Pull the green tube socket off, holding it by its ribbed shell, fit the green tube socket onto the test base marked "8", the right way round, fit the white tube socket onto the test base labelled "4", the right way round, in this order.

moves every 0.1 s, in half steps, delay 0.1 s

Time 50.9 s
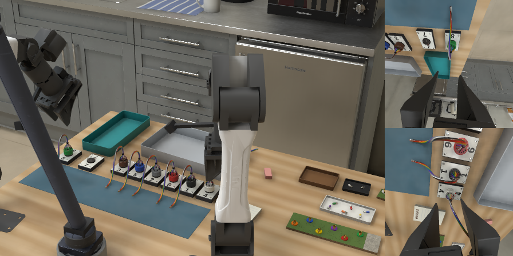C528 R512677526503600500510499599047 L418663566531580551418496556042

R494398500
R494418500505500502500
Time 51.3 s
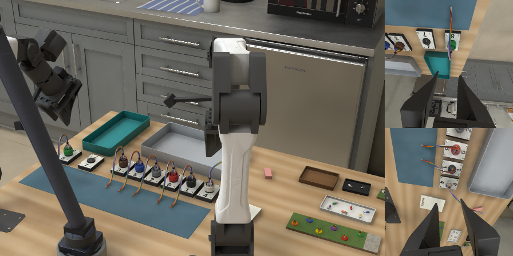C528 R512662526503600502510497599047 L418663566531580551418496556042

hold
hold
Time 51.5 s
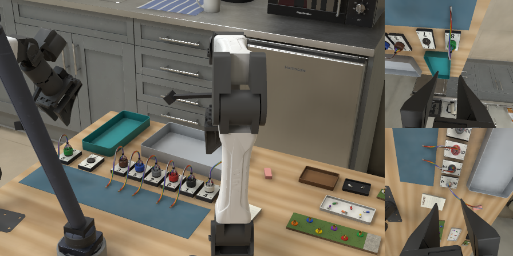C528 R512660525503600502510497599047 L418663566531580551418496556042

hold
hold
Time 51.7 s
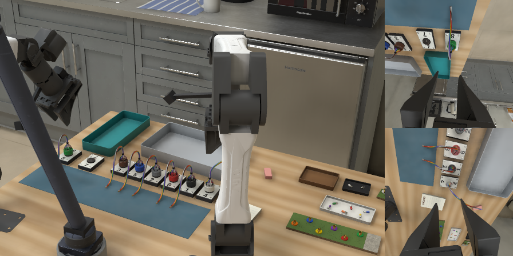C528 R512660525503600502510497599047 L418663566531580551418496556042

hold
hold
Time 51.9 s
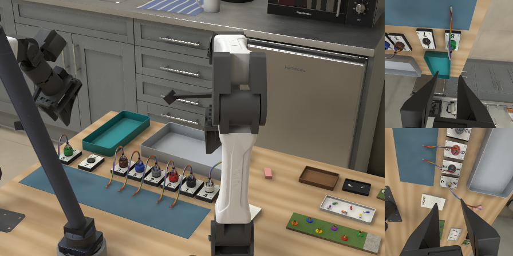C528 R512660525503600502510497599047 L418663566531580551418496556042

hold
hold
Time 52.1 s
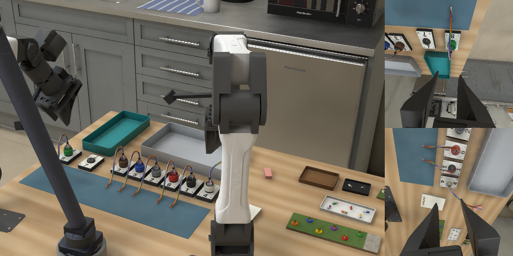C528 R512660525503600502510497599047 L418663566531580551418496556042

hold
